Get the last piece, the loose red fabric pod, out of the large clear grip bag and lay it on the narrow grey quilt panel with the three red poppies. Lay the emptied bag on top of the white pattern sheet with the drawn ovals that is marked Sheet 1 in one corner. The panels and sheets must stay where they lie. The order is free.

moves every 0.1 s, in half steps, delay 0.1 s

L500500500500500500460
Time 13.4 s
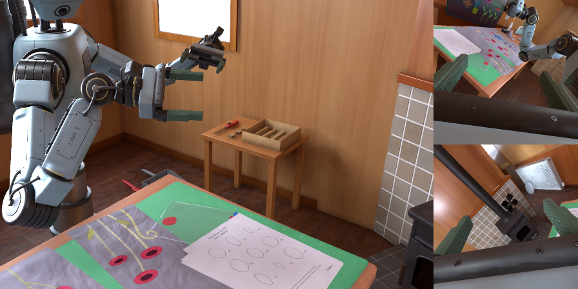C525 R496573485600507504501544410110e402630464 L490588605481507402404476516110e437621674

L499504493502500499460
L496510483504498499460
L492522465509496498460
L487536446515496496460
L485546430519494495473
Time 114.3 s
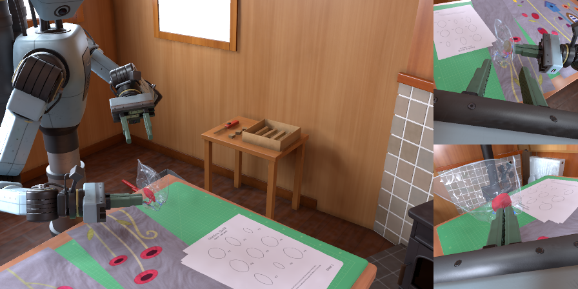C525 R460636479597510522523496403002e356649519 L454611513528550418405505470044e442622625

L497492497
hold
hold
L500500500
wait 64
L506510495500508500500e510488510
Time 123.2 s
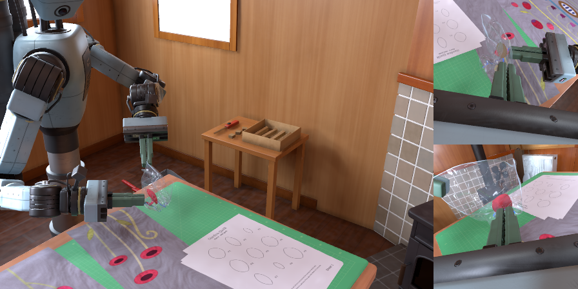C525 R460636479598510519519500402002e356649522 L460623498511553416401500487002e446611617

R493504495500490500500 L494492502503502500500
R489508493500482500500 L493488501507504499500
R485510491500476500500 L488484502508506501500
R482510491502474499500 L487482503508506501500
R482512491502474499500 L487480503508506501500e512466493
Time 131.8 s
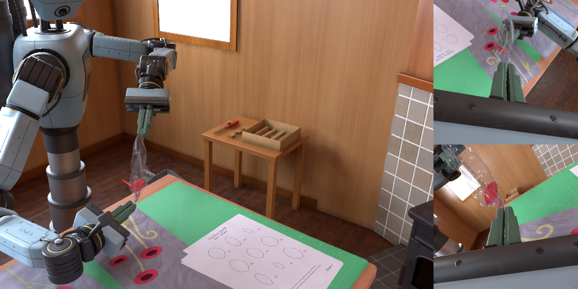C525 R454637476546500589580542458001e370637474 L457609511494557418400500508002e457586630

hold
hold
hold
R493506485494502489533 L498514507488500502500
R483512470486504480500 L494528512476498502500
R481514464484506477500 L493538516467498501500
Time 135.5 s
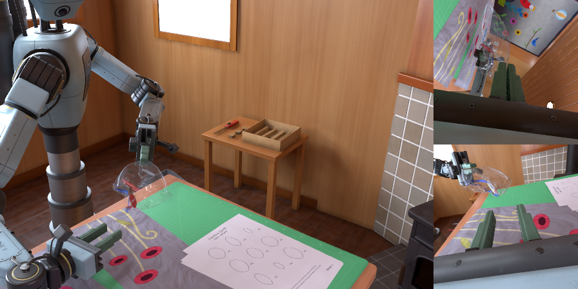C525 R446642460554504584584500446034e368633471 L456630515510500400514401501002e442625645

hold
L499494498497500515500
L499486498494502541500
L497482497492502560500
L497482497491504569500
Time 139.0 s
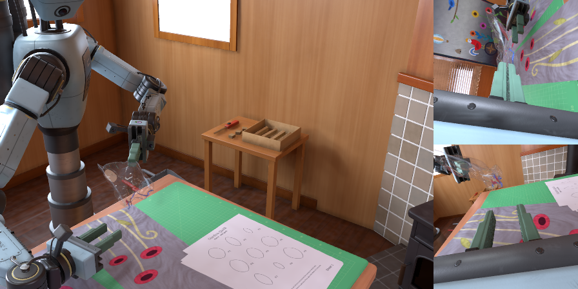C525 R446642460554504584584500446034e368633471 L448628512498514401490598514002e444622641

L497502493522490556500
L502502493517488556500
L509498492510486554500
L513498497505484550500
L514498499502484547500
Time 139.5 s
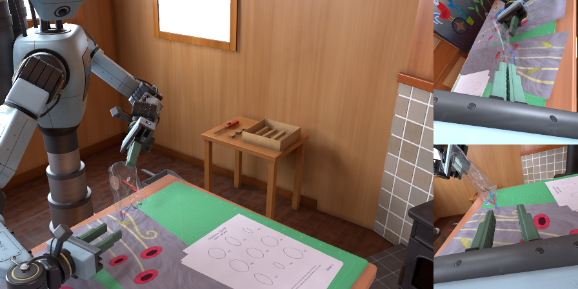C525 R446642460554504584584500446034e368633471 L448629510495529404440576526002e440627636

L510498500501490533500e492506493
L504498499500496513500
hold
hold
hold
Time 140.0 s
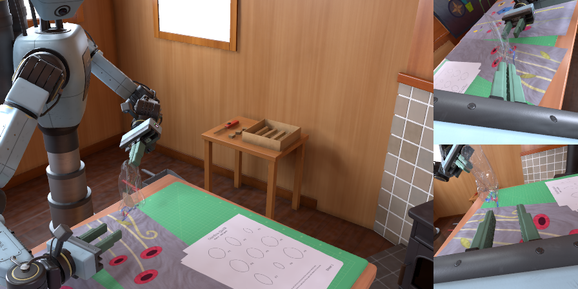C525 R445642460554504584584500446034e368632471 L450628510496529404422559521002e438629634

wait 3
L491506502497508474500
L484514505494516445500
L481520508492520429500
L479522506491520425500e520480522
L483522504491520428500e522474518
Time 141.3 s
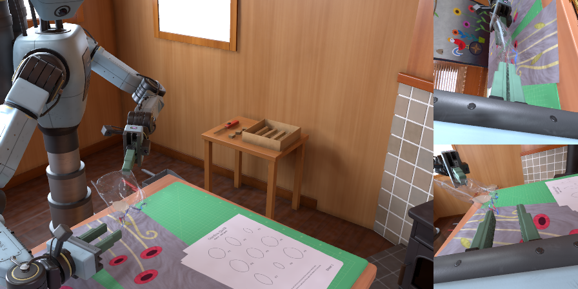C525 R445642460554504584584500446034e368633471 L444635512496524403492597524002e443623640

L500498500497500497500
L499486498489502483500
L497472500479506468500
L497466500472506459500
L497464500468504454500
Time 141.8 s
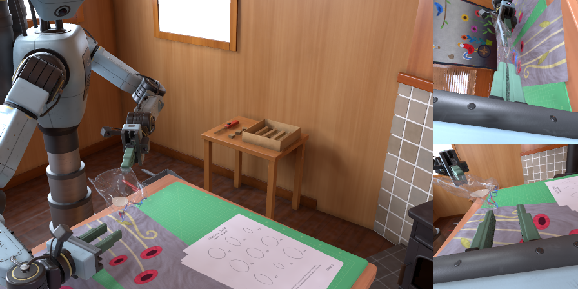C525 R446642460554504584584500446034e368633471 L444632511496517402505598517002e443623641

L496468498468502454500
L494474499469500453500
L494478499469498455500
L497482500474496462500
L497490500485496479500
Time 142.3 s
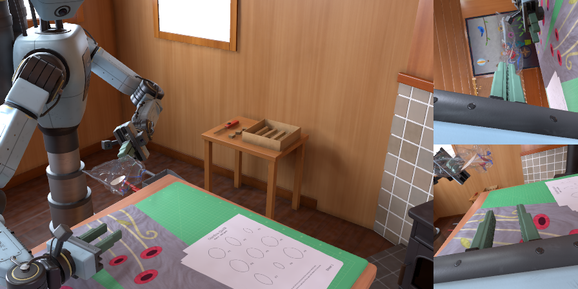C525 R446642460554504584584500446034e368633471 L443624511496489401547588488002e441626641

L500498500494498492500
hold
hold
hold
L498508501510500500500
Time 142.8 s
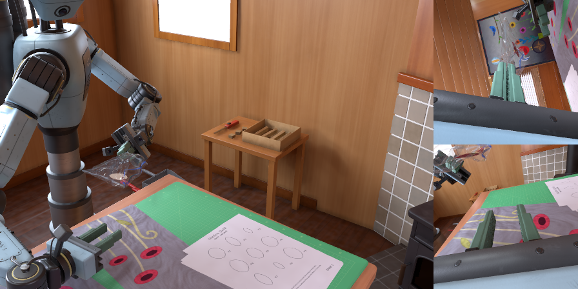C525 R446642460554504584584500446034e368633471 L443622511496482402555581483002e439629640

L495516504517500502500
L497518505522502511500
L495518504526502523500
L497514503530500537500
L497510500532498549500
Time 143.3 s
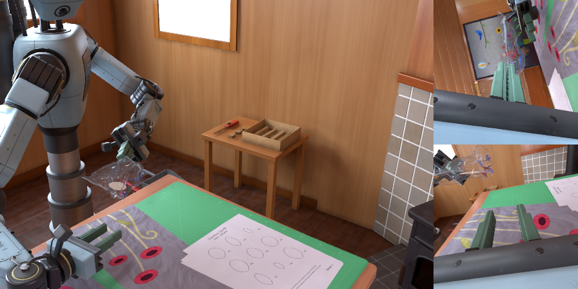C525 R446642460554504584584500446034e368633471 L442626512496498400548587496002e441626642

L499510496531494557500
L502510490531490560500e496504480
L506508488526488561500e494506474
L510504487523486561500
L512502490517484559500
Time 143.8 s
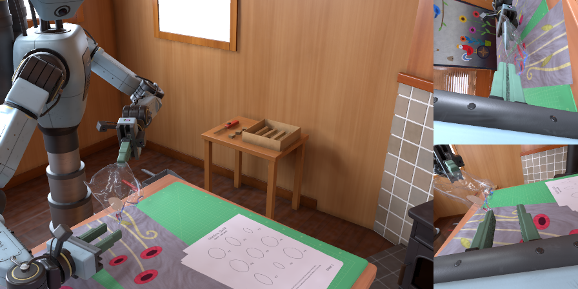C525 R446642460554504584584500446034e368633471 L442629511496524403497597524002e441626638

L518496493510482556500
L517492496504482553500
L516492497502486544500
L509496498500492526500
hold
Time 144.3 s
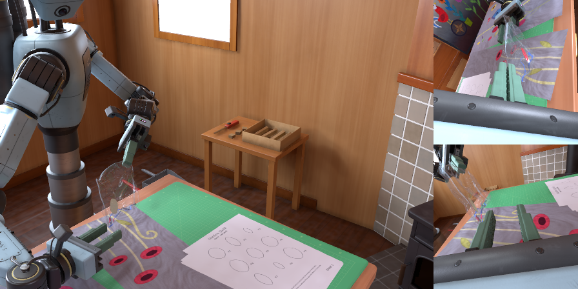C525 R445642460554504584584500446034e368633471 L446628509496531405447580529002e437630633

hold
L500500500
hold
L502500499499500496500
L503492500497506471500
L505482503493514444500e531468516
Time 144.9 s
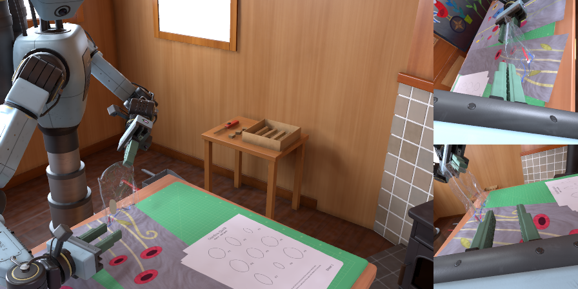C525 R446642460554504584584500446034e368633471 L446628509496530405445579527002e437631632

L507478505492520429500
L508480504491520425500
L508482504492518419500
L508484504491518415500
L508486504491518412500e528452516
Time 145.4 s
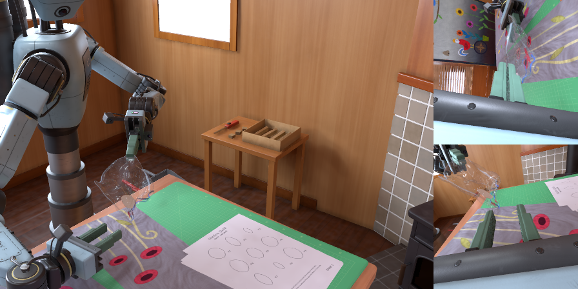C525 R446642460554504584584500446034e368633471 L448623509499525403508597525002e445621637

L508488504491516409500e523458512
L508490504493514405500
L508494504492514404500
L509498505493512403500
L509500505493510403500
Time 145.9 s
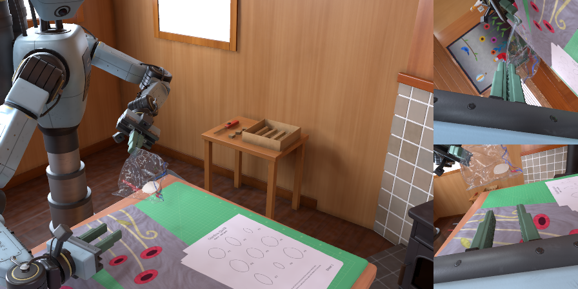C525 R445642460554504584584500446034e368633471 L450620511502516401582556510002e450611640

L508504504495508404500
L508508504496506403500
L509510505496504403500
L509512505496502406500
L509516505498500409500
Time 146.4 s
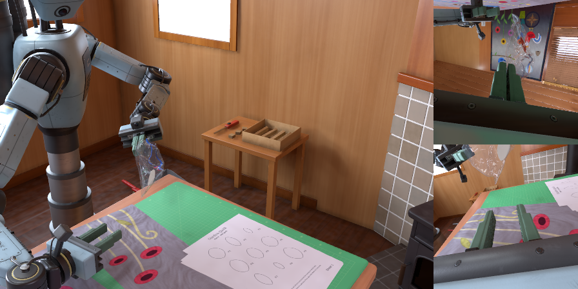C525 R446642460554504584584500446034e368633471 L453621512505508400595468502002e449614642

L508518504498500412500
L508518504498498414500
L508520504499496416500
L508522504501496422500
L507522502502496432500
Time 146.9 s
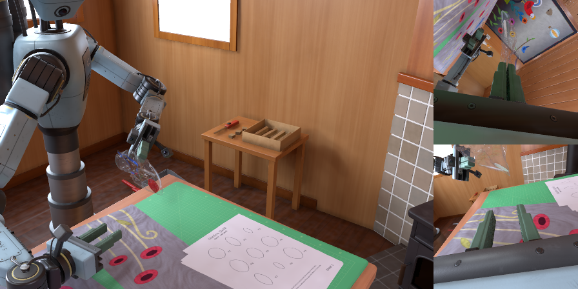C525 R446642460554504584584500446034e368633471 L455626513509499400540409504002e443624642

L504514502500498459500
L501504502499498486500
hold
L500500500500500500500
hold
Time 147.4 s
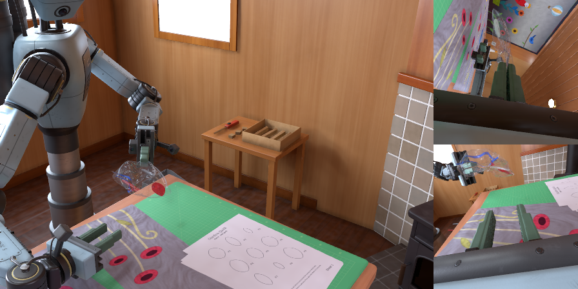C525 R446642460554504584584500446034e368633471 L456629513510496401508400505002e439629642

R499496498503500503466
R493482498511498527500
R490464498523498554500
R487456500531500570500
R487454506534500578500
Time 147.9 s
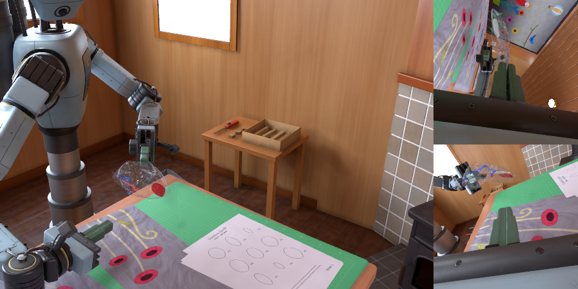C525 R444637459551508585581529449000e365628468 L456629513510496401508400504002e439629642

R489458512534502583500
R494462518535504588500e474442475
R498466523534506586500e487474490
R501472527531508583500e496498501
R501480530527510578500e495502504
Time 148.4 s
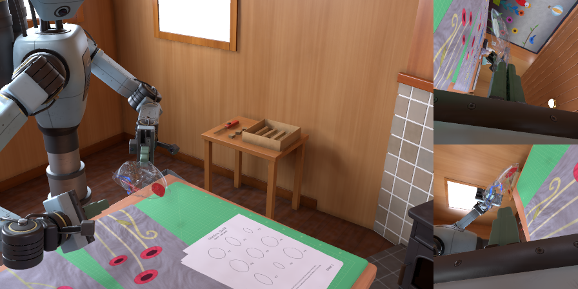C525 R443627464544519588530589466000e358615461 L456629513510496401508400504002e439629642

R503486529521508568500e498504504
R502492519514506540500e503508503
R502496506506502513500e503506503
hold
hold
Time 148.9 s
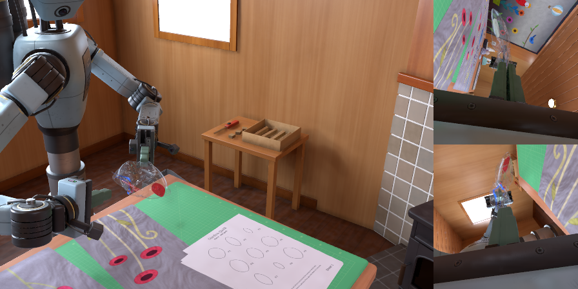C525 R443624469540524588490597478000e358616462 L456629513510496401508400504002e439629642

R500502500 L503500500508502501500
L506498498517506502500
L507496497523506502500
L509498495527506499500
L509494492531510480500
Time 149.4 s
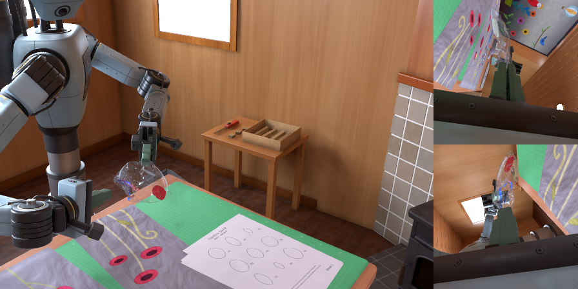C525 R443624469540524589490597478000e358616462 L457629513507509401509401491002e447616642

L510488490533516461500
L509486485533522448500
L506484482532526441500
L502486480529530438500
L500488477528532436500
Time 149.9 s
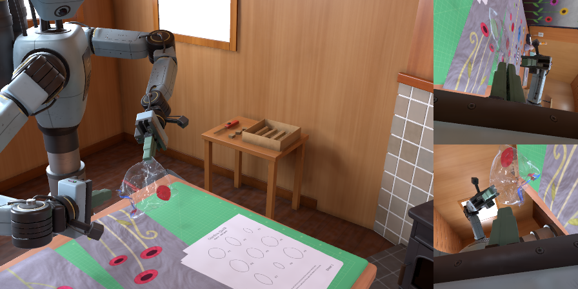C525 R443624469540524588490597478000e358616462 L460625509499537407464413466002e457580632

L497490477524536437500
L494490479518538439500
L492492486510536443500
L487492493502534445500
L485494497498530450500
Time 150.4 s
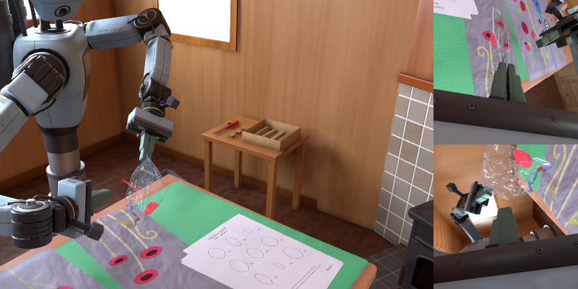C525 R443624469540524589490597478000e358616462 L458623505496553415414455475002e453561618

L487494497497526458500
L493496498498516476500
hold
hold
hold
L496508511486498496500
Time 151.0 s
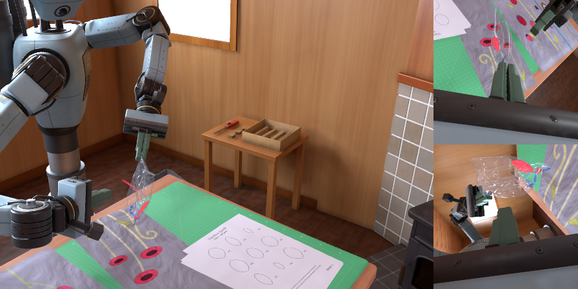C525 R443624469540524588490597478000e358616462 L456622504496553415403478491002e452559617

L492518522472498491500
L487524528463498489500e520554541
L484528528459496487500e518576542
Re500500500 L480530524457494486500e515610544
L482532519461494483500e505630545
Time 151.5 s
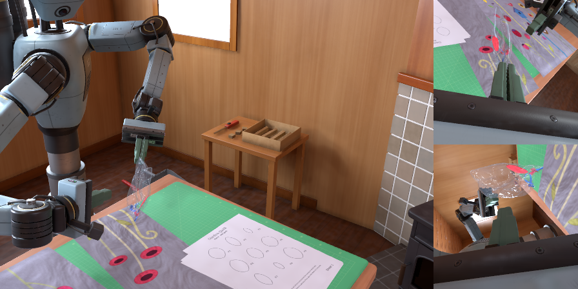C525 R443624469540524588490597478000e358616462 L453627509501530405402484494002e456570625

L485528517468494482500e495616535
L486522511476496483500e487596526
L490512503489498486500
L496504501496500488500
hold
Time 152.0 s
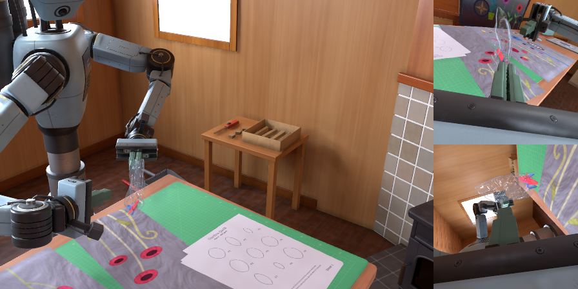C525 R443624469540524588490597478000e358616462 L449633513508504400400497492002e455597634

hold
hold
hold
Le498512507
Le489546524
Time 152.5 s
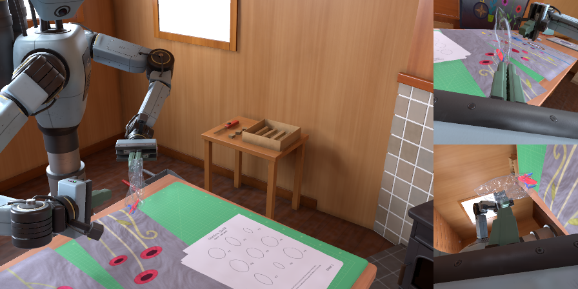C525 R443624469540524588490597478000e358616462 L449633513508503400400500492002e455597634

Le478574533
Le471582534
L501502502502498499500e467576526
Le468564518
Le470550511
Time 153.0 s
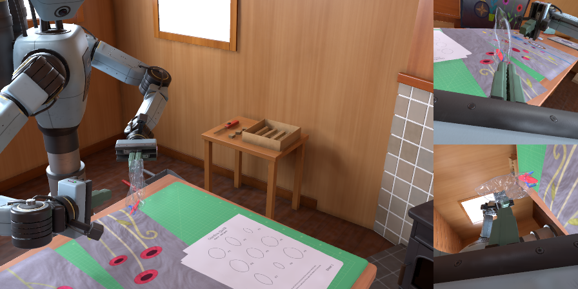C525 R443624469540524588490597478000e358616462 L449633513508504400400500492002e449614641

Le475540507
Le480532504
hold
Le486520501
hold
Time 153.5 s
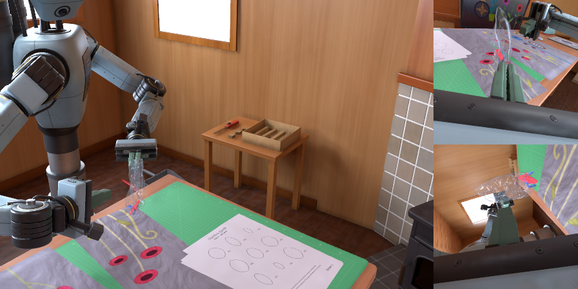C525 R443624469540524588490597478000e358616462 L449633513508504400400500492002e443623642

L501500502e486518501
Le487516500
hold
Le492512499
hold
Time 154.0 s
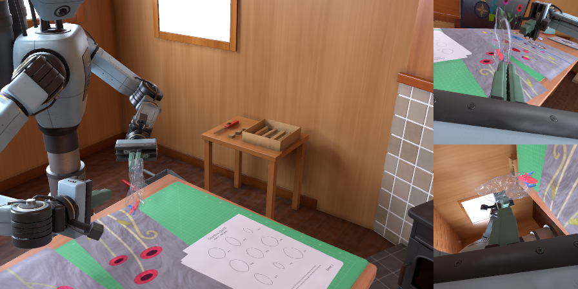C525 R443624469540524589490597478000e358616462 L449633513508504400400500492002e440627643

Le489512499
hold
L497494497506502495500e510488497
L497484493517506486500e541450493
L494476487526510479500e564408484
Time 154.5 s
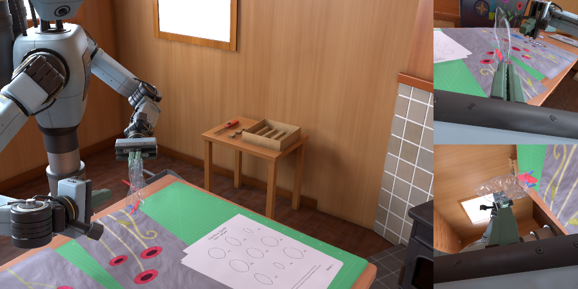C525 R443624469540524588490597478000e358616462 L449632513507507400400503493002e439629643

L493476485534512475500e571376473
L492476483535514474500
L491476482535518474500
L492478481534518475500
L492480481534518478500
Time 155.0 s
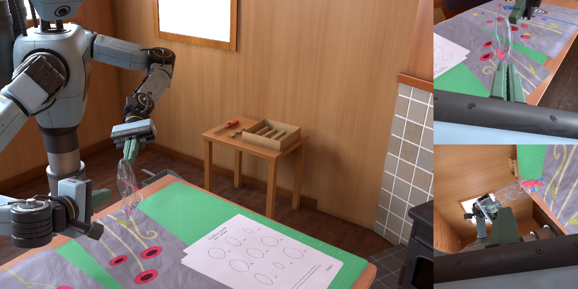C525 R443624469540524588490597478000e358616462 L447626508499536407404526511002e455595634

L495482481530514483500
L496486483525510493500
L499488486519506498500
L501490492512502498500
hold
